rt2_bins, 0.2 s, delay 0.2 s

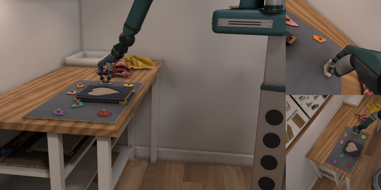R 699 1 830, 0 0 -100, 100 -2 0, 1, tips 15 35 124, 16 58 125, 6 44 72. Camera -166 1413 1207, 41 -87 -26, -90 -43 1

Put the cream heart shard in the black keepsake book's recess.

0 128 128 138 121 131 137 255 128 128 128 128 128 128 128 128 128
